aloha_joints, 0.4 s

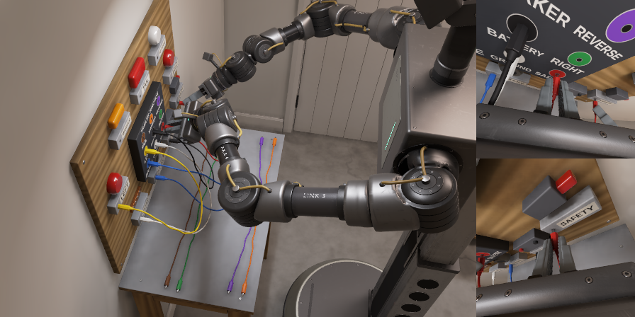R joints 56 45 -74 90 -18 -26 -65, 701 -245 1061, 76 33 -56, 0 -87 -50, 11. L joints 69 2 -79 73 -36 -56 -51, 702 -77 1117, 76 -22 -61, 0 -94 34, 11. Torso joints 929. Base. Camera 329 861 2198, 11 -62 -78, -98 -20 1
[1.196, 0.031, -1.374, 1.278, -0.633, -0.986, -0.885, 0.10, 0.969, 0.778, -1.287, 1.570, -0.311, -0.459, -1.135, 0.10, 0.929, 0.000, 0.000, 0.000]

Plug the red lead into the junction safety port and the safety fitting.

[1.212, 0.009, -1.410, 1.183, -0.562, -0.922, -0.923, 0.00, 0.984, 0.733, -1.287, 1.478, -0.312, -0.423, -1.150, 0.00, 0.929, 0.000, 0.000, 0.000]
